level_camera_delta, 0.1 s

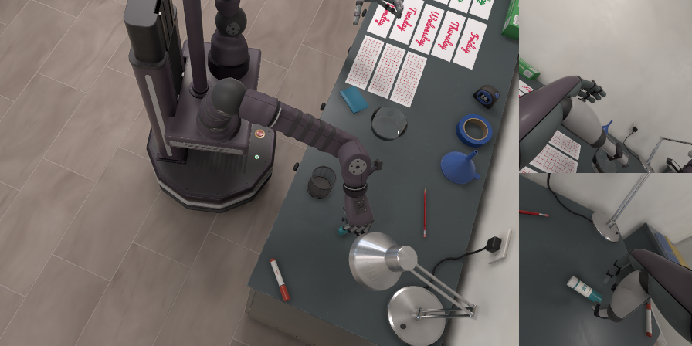R 351 1356 404, -10 99 -4, 41 0 -91, 22, tips 15 15 139, 15 70 141, 7 35 79, -9 32 70, -22 32 62. L 433 1172 1015, 15 1 -99, -95 29 -14, 114, tips 15 24 137, 21 -109 141, 4 -109 141, -13 -110 136, -28 -111 118. Camera 2271, 5 92 38, 100 -6 0

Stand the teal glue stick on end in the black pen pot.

R489497494510500476500t500500500i500500500m500500500r500500500l500500500 L500500500500500500500
